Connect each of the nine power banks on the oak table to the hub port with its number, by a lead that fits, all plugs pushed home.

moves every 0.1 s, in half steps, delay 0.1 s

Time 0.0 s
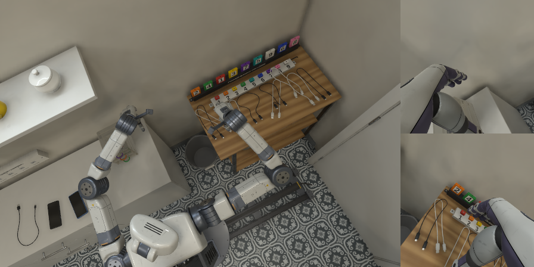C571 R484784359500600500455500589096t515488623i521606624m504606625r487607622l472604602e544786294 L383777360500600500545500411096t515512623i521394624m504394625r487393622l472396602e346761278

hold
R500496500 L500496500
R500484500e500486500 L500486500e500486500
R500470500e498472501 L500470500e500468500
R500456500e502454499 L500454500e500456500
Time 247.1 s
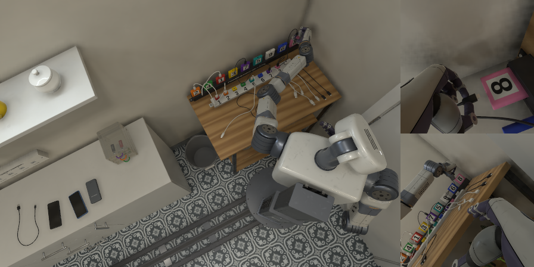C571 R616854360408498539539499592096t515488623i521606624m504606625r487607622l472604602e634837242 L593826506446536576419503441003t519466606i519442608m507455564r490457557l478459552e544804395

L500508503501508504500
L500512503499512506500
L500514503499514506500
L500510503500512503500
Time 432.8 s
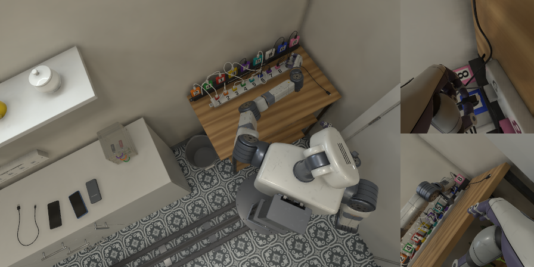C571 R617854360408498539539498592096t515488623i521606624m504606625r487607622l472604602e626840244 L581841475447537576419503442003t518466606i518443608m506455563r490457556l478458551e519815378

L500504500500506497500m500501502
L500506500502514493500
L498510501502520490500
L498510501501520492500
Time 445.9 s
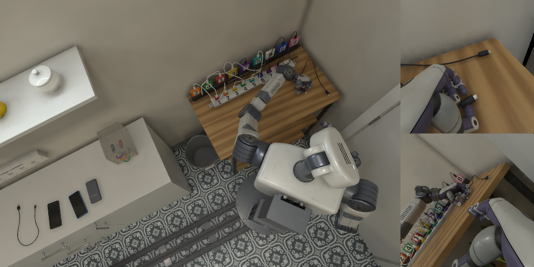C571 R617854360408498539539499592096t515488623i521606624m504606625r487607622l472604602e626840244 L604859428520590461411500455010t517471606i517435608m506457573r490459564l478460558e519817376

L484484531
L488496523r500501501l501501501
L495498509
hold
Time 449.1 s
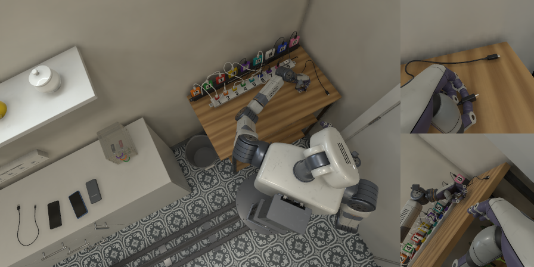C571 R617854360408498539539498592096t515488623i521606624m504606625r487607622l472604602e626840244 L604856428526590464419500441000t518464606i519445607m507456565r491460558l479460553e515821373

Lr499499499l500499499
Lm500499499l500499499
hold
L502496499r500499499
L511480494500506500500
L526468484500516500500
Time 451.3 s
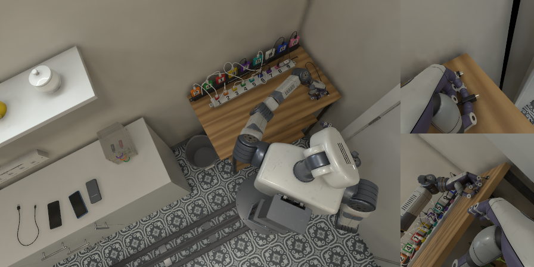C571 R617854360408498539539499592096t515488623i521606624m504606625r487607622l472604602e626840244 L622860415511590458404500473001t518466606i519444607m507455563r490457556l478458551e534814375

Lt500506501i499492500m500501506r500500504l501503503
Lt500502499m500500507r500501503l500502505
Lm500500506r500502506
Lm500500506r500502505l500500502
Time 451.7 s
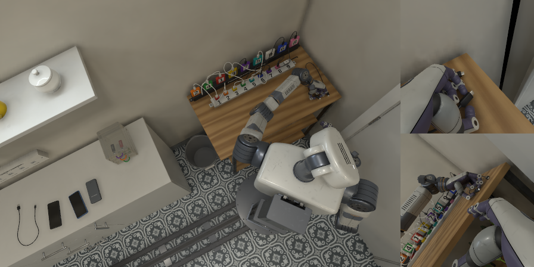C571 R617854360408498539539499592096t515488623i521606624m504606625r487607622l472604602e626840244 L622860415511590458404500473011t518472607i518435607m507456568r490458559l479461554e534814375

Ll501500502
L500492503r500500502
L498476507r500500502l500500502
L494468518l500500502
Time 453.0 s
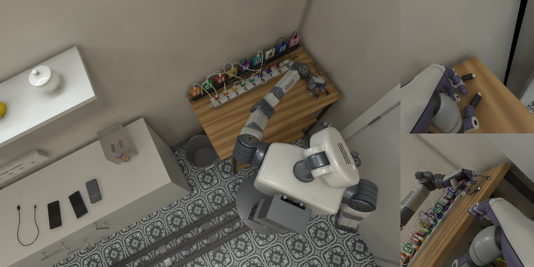C571 R617854360408498539539499592096t515488623i521606624m504606625r487607622l472604602e626840244 L620855421512590458404500472011t518471606i518435607m507456574r490460566l478461560e534810378

L490500500500458500500
L488500502502454499500
L489500499502452499500e454538473
L489500499500452500500e455530477
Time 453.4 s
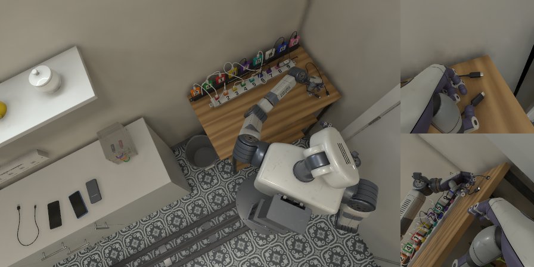C571 R617854360408498539539498592096t515488623i521606624m504606625r487607622l472604602e626840244 L618855421523590463415500447011t518471606i518435607m507456574r490460566l478461560e526819373

L490500500500454500500e459520487
L493502501500462500500e470514488
L494500499499472498500
L499500498499484498500
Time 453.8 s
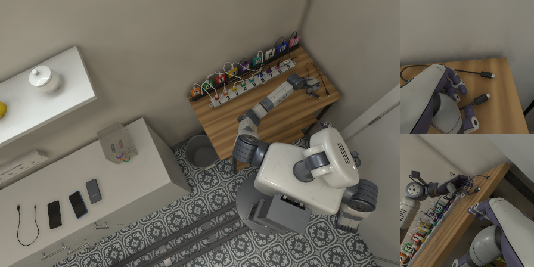C571 R617854360408498539539498592096t515488623i521606624m504606625r487607622l472604602e626840244 L617855422533590472435500424011t518471606i518435607m507456574r490460566l478461560e518823370

hold
L500500500
hold
hold
L508504494507500496500
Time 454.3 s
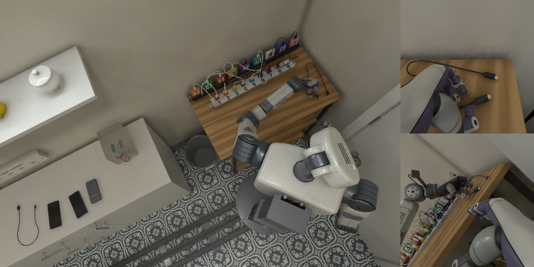C571 R617854360408498539539499592096t515488623i521606624m504606625r487607622l472604602e626839244 L616855421535590474440500420011t518471606i518435607m507456574r490460566l478461560e517824368

L517508489515500490500
L523512481521500485500
L522516482522500482500
L515522487515500487500
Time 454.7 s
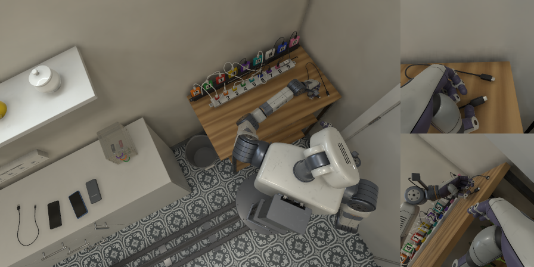C571 R617854360408498539539499592096t515488623i521606624m504606625r487607622l472604602e626839244 L619856420540590481441510420011t518471606i518435607m507456574r490460566l478461560e516827365

L506526495
L500518500
hold
L500508500t499500501
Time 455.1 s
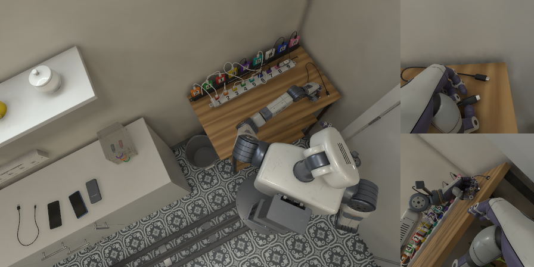C571 R617854360408498539539498592096t515488623i521606624m504606625r487607622l472604602e626839244 L621860419545588488441519421011t518471606i518435607m507456574r490460566l478461560e516830361

Lt499500501
hold
Lt499495500i500504500
hold
Li500504500
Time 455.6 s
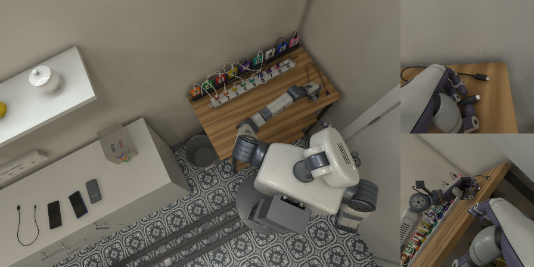C571 R617854360408498539539498592096t515488623i521606624m504606625r487607622l472604602e626839244 L621860419545588487441519421008t518470606i518437607m507456574r490460566l478461560e516830361

Li500504501
Li500504501
Lt499501500i501505500
Lt499503500i501505500
Lt499499499i500503498
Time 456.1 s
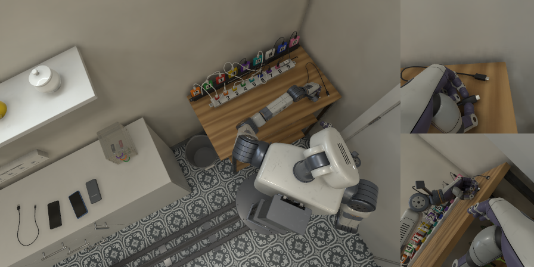C571 R617854360408498539539498592096t515488623i521606624m504606625r487607622l472604602e626839244 L621860419545588487441519421003t518467606i518442608m507456574r490460566l478461560e516830361

Lt500493497i501505496m500500498r500500498l501500498
Lt501488495i502508494m500500497r500500497
Lt501488494m500500497l501500497
Lt501488494i501508497m500500497r500500497l501500497
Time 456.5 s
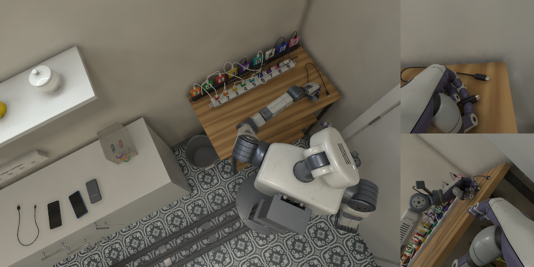C571 R617854360408498539539498592096t515488623i521606624m504606625r487607622l472604602e626839244 L621860418545588487441519421001t518467606i519445605m507456572r490460564l479461558e516830361

L498498501t500490495i500506499m500500497r500500497
L498484501t500490495i500507498m500500497l500500498
L500474500t500491495m500500497r500500497l500500498
L500468500t501495497i501504498m500500497l500500498
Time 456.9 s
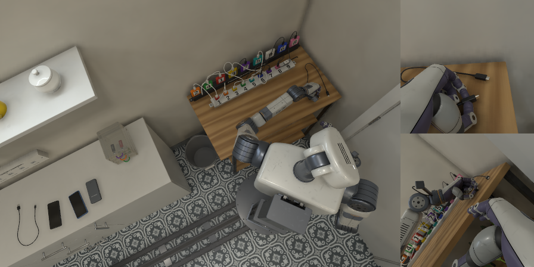C571 R617854360408498539539499592096t515488623i521606624m504606625r487607622l472604602e626840244 L621859419545588487441518421000t518465606i519445607m507456569r491460561l479461555e516830361

L500476500t501496498i501503499m500500497r500499497l500499498
Lm500500497l500499498
L500496500
Lt500494497i500504498m500499498r499499498l500499498
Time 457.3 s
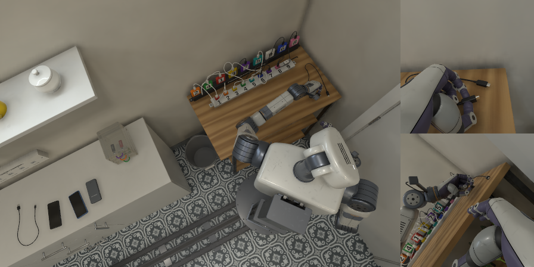C571 R617854360408498539539498592096t515488623i521606624m504606625r487607622l472604602e626839244 L621854419545588487441519421000t518465606i519445608m507456565r491459558l479460553e516829362

hold
L500496503500502500500
L499482508498508501500r500498499l500499500
L498468520497518505500
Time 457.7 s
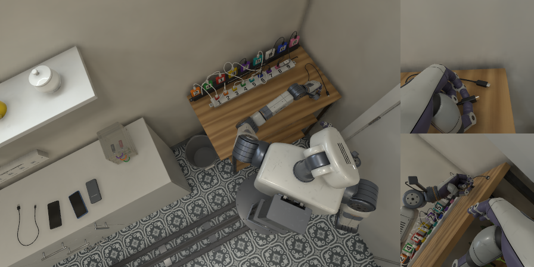C571 R617854360408498539539498592096t515488623i521606624m504606625r487607622l472604602e626839244 L621854419545588487441519421000t517465606i519445608m507455563r490458556l478459551e515829362

L497476541493532511500
L497492562492542512500t502494497i501505498
L497506572490544513500
L497506569490542510500t502492496i501506497
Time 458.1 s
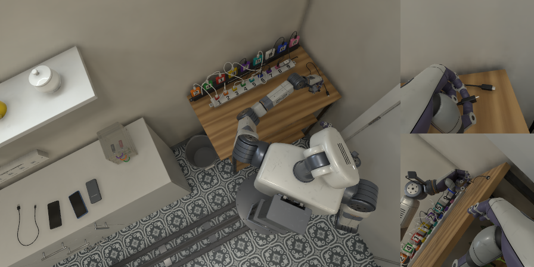C571 R617854360408498539539498592096t515488623i521606624m504606625r487607622l472604602e626839244 L620850425536590476426512433000t518465606i519445608m507455563r490457556l478458551e518819374

L499506552494534508500t501491496i501507497
L498512535495524507500t501490495i501508496
L498518523497518505500t501489494i502509495
L499520524498514504500t502488493i502510494
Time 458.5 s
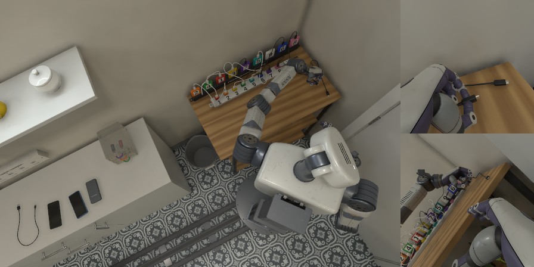C571 R617854360408498539539499592096t515488623i521606624m504606625r487607622l472604602e626839244 L620852436524590464412504452000t518465606i519445608m507455563r490457556l478458551e532805383

L500520518498514504500
L498514507498512504500t502487493i502511494
hold
L496504498t501489494i502509495
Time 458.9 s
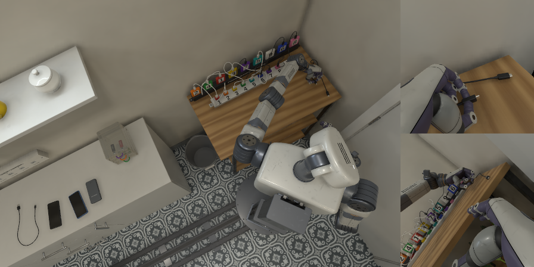C571 R617854360408498539539499592096t515488623i521606624m504606625r487607622l472604602e626839244 L620855439518590460408501461000t519465606i519445608m507455563r490457556l478458551e546790385

Lt501492496i501506497
Lt501494497i501504498
hold
hold
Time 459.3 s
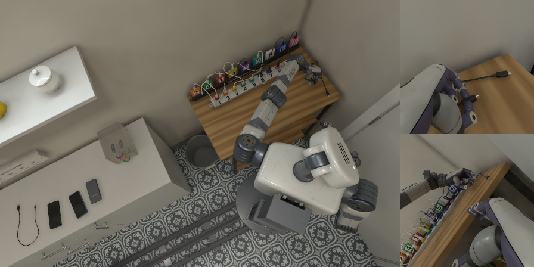C571 R617854360408498539539499592096t515488623i521606624m504606625r487607622l472604602e626839244 L619855439517590460408501462000t519465606i519445608m507455563r490457556l478458551e547789385

hold
Lt500497498i500502499
Lt500501500i500499500
Lt500503500i500497500
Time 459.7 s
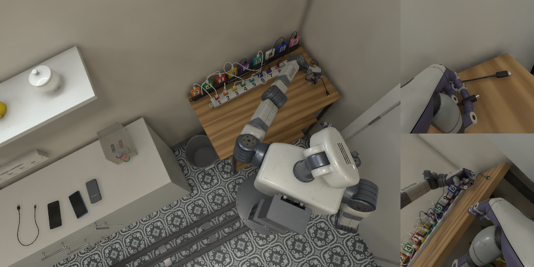C571 R617854360408498539539498592096t515488623i521606624m504606625r487607622l472604602e626839244 L619856439517590460408501461000t519465606i519445608m507455563r490457556l478458551e547789385

Lt500505500i499495500
Lt500508501i499490500m500501504r500501502l500501501
Lt499505500i499492500m500500506r500502506l501502505
Lt499501500i499496500m500500506r500502504l500501503
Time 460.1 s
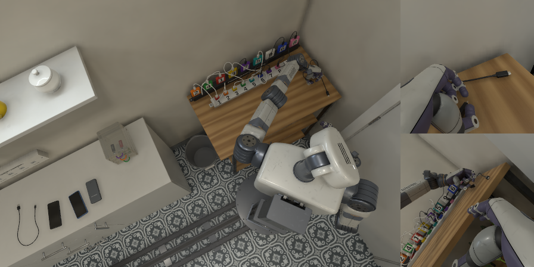C571 R617854360408498539539499592096t515488623i521606624m504606625r487607622l472604602e626839244 L619856439517590460408501461010t519471607i518438608m507456565r490457557l478459552e547789385

Lm499500506r500503505l501502505
L501486502m499501505r500502504l500501504
L500466500m500501504
L496446498m500500502r500500502
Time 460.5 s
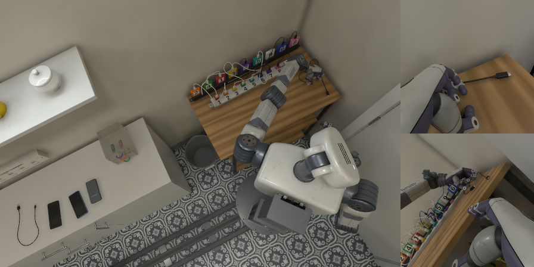C571 R617854360408498539539499592096t515488623i521606624m504606625r487607622l472604602e626839244 L619855439517590460408501462011t518471607i517435608m506456572r490461562l479461557e546790385

L488428494m500500502r500500502l501500502
L473416489m500500501
L441424478r500499501e397540509
L410442465r500499501e376546503
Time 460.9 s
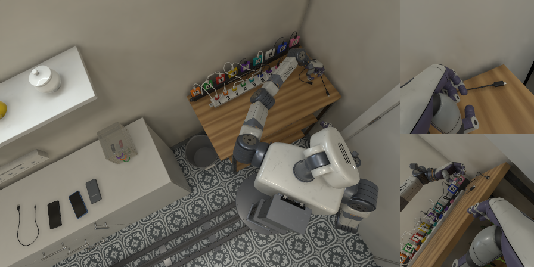C571 R617854360408498539539499592096t515488623i521606624m504606625r487607622l472604602e626839244 L616840437517590461408501461010t518471607i517435608m506457574r490461565l479461560e534797387

L389458456
L384462453
L381464452
L381464452
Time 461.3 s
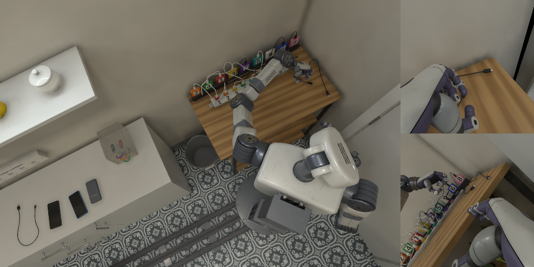C571 R617854360408498539539499592096t515488623i521606624m504606625r487607622l472604602e626839244 L594831429517590461408501461010t518471607i517435608m506457574r490460566l479461560e509806386

L384466456
L392468459
L412474468
L440482477
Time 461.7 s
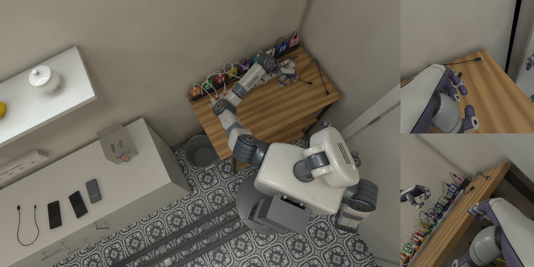C571 R617854360408498539539498592096t515488623i521606624m504606625r487607622l472604602e626839244 L572825421517590461408501461010t518471607i517435608m506457574r490460566l479461560e487808380

L469490487
L489496496
hold
hold
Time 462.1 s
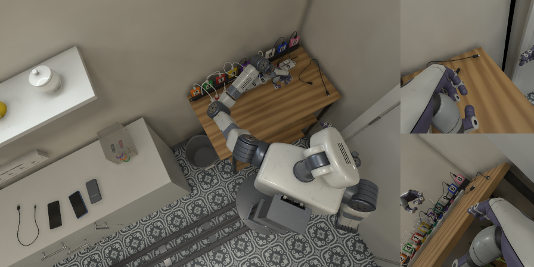C571 R617854360408498539539499592096t515488623i521606624m504606625r487607622l472604602e626839244 L566823418517590460408501461010t518471607i517435608m506457574r490460566l479461560e479808377

hold
R499500498
R496500498 B501499500
R495500497 B503498500
R492500496 B504497500
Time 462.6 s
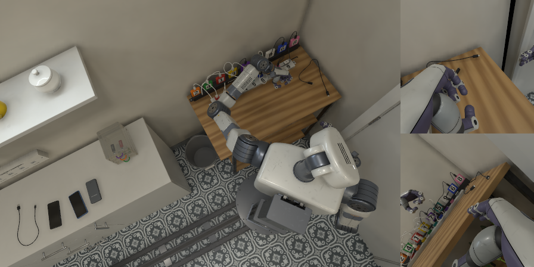C571 R617854360408498539539498592096t515488623i521606624m504606625r487607622l472604602e626839244 L566823418517590460408501462010t518471607i517435608m506457574r490460566l479461560e479808377

R489502496 B505496500
R485500491 B506495500
R482500491 B507494500
R481500490 B508494500
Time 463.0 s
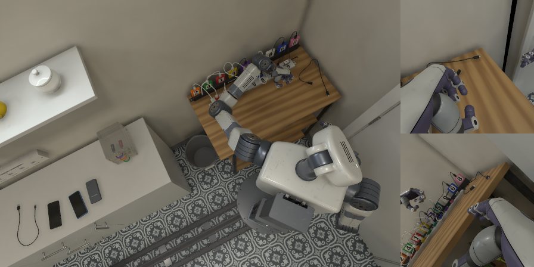C571 R617854360408498539539499592096t515488623i521606624m504606625r487607622l472604602e627839244 L569823420517590460408501462010t518471607i517435608m506457574r490460566l479461560e482808378

R478500489 B509493500
R476500489 B510492500
R474500487 B511491500
R473500486 B512491500
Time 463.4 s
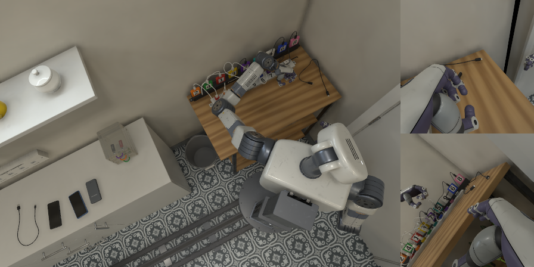C571 R617854360408498539539498592096t515488623i521606624m504606625r487607622l472604602e629839243 L573823422517590460408501462010t518471607i517435608m506457574r490460566l479461560e486808381

R472500484 B512491500
R469500484 B513490501
R468500483 B513489501
R468500483 B513489500
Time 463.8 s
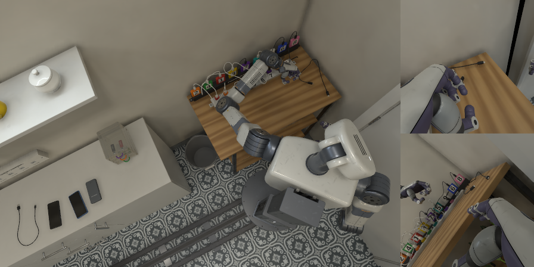C571 R617854360408498539539499592096t515488623i521606624m504606625r487607622l472604602e631838243 L579823425517590460408501461010t518471607i517435608m506457574r490460566l479461560e491808384

R468500483 B514490500
R466500484 B514490500
R466500487 B513489500
R468500483 B513489500
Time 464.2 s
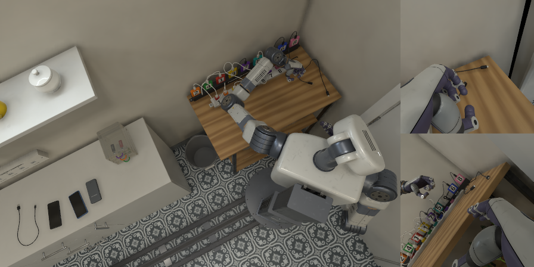C571 R617854360408498539539499592096t515488623i521606624m504606625r487607622l472604602e633837243 L585823428517590460408501461010t518471607i517435608m506457574r490460566l479461560e498808387

R469500481 B513490500
R469500484 B513490500
R469500487 B512490500
R473500486 B511491500
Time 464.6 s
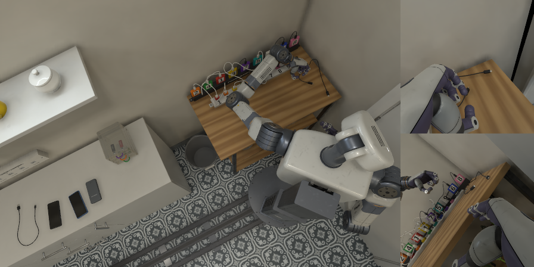C571 R617854360408498539539499592096t515488623i521606624m504606625r487607622l472604602e635835243 L591823431517590460408501461010t518471607i517435608m506457574r490460566l479461560e504808390

R475500485 B511492500
R476500486 B510492500
R477500491 B509493501
R481500490 B508494501
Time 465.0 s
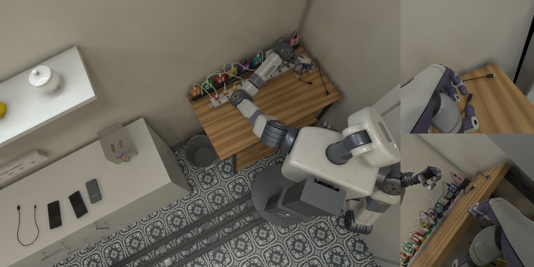C571 R617854360408498539539499592096t515488623i521606624m504606625r487607622l472604602e637834243 L597823434517590460408501461010t518471607i517435608m506457574r490460566l479461560e509808393

R482500491 B507494500
R487500493 B506495500
R489500493 B505496500
R492500496 B503497500
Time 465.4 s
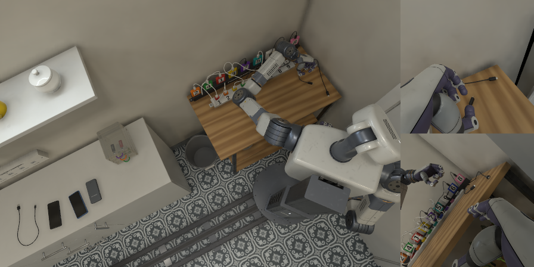C571 R617854360408498539539499592096t515488623i521606624m504606625r487607622l472604602e638833243 L600823435517590460408501461010t518471607i517435608m506457574r490460566l479461560e513808394

R493500498 B502499500
hold
R497500500
hold
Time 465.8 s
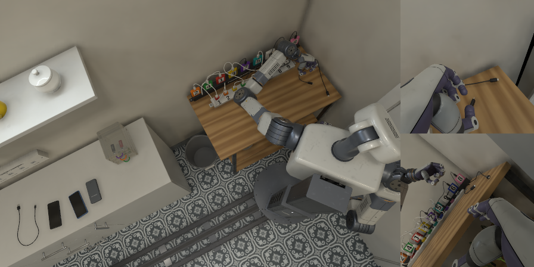C571 R616854360408498539539499592096t515488623i521606624m504606625r487607622l472604602e638832243 L601823436517590460408501461010t518471607i517435608m506457574r490460566l479461560e514808395

hold
hold
hold
L518514509
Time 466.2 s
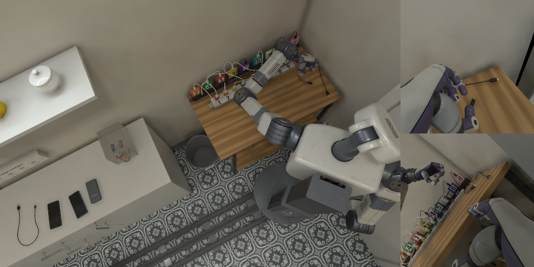C571 R616854360408498539539498592096t515488623i521606624m504606625r487607622l472604602e638832243 L601823436517590460408501461010t518471607i517435608m506457574r490460566l479461560e514808395

L535532518
L558556527
L568574532
L562590529
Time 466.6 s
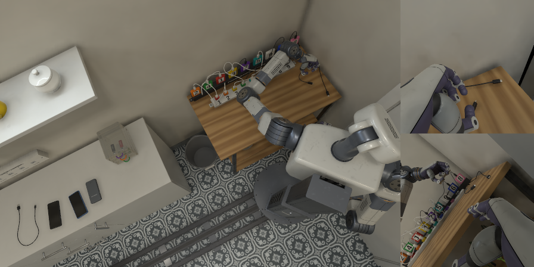C571 R616854360408498539539498592096t515488623i521606624m504606625r487607622l472604602e638832243 L607829439517590460408501461010t518471607i517435608m506457574r490460566l479461560e520809396

L546594522
L526582513
L511564507
L503536503
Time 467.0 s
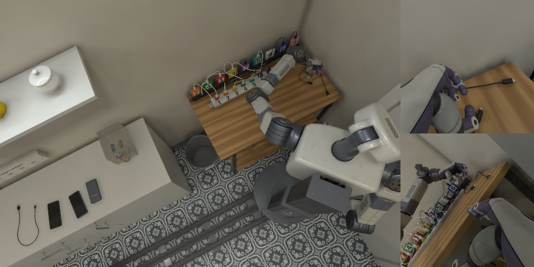C571 R616854360408498539539499592096t515488623i521606624m504606625r487607622l472604602e638832243 L617846444517590459408500462010t518471607i517435608m506457574r490460566l479461560e531813396

L500516500
hold
hold
hold
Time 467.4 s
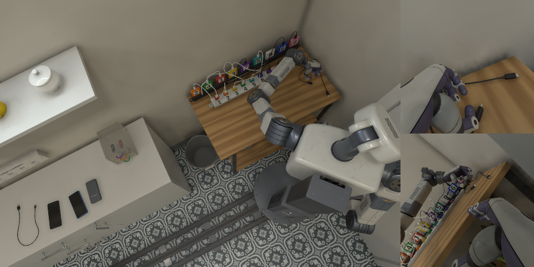C571 R616854360408498539539499592096t515488623i521606624m504606625r487607622l472604602e638832243 L617851444517590460408501461010t518471607i517435608m506457574r490460566l479461560e532815395

L500476500
L497450503
L490424516500498500500
L478416531500496500500
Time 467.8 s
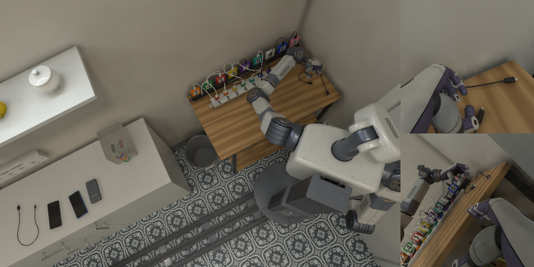C571 R616854360408498539539499592096t515488623i521606624m504606625r487607622l472604602e638832243 L617845444518590460408501461010t518471607i517435608m506457574r490460566l479461560e531814396

L464416550500492500500
L452430565498492501500
L456448559498492501500
L467464545
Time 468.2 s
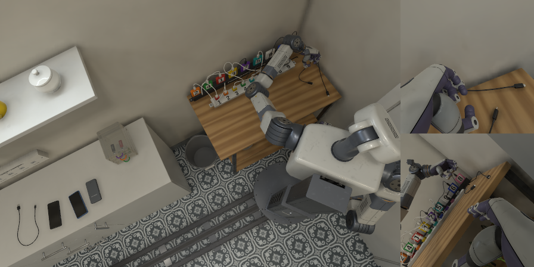C571 R616854360408498539539498592096t515488623i521606624m504606625r487607622l472604602e638832243 L609829455519590461410500457010t518471607i517435608m506457574r490460566l479461560e529806401

L483482524500498500500
hold
hold
hold
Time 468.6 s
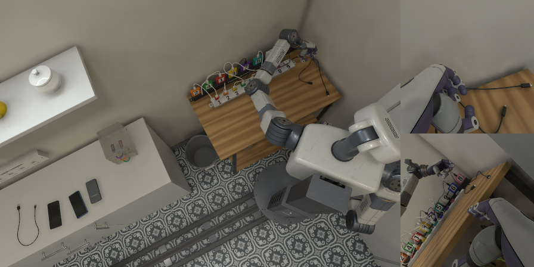C571 R616854360408498539539499592096t515488623i521606624m504606625r487607622l472604602e638832243 L606826459520590461411500455010t518471607i517435608m506457574r490460566l479461560e530802404

L501506492500488500500
L500514482500476500500
L499526470500464500500
L501534463500454500500
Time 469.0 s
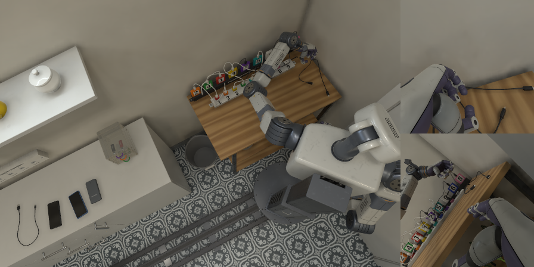C571 R616854360408498539539499592096t515488623i521606624m504606625r487607622l472604602e638832243 L607828457524590463416500446010t518471607i517435608m506457574r490460566l479461560e527805402

L503540456500446500500
L503540453500444500500
L503546453500442500500
L505552455500444500500
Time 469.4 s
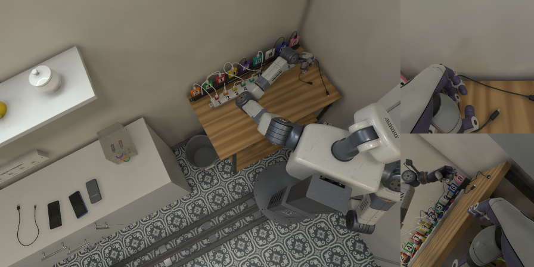C571 R616854360408498539539499592096t515488623i521606624m504606625r487607622l472604602e638832243 L607835449535590474440500420010t518471607i517435608m506457574r490460566l479461560e516813391

L505568462499454498500
L503582472499464498500
L500578484500480500500
L501560494500490500500
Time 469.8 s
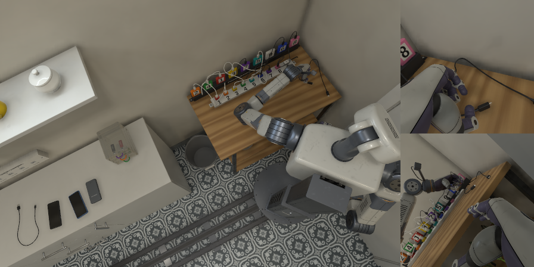C571 R616854360408498539539498592096t515488623i521606624m504606625r487607622l472604602e638832243 L608849442541590485466500406010t518471607i517435608m506457574r490460566l479461560e513822380

L500532500
L500514500
hold
hold
L516504492
